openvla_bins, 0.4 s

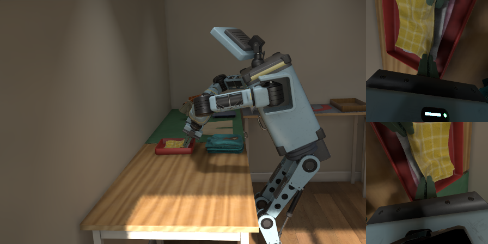R 22 98 2228, -50 85 19, -86 -51 1, 3. L 14 135 2126, -45 82 35, 87 49 0, 3. Base. Camera 1430, -6 -97 -22

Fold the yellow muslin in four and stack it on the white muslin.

128 129 128 128 128 128 5 128 129 128 128 128 127 6 128 128 128
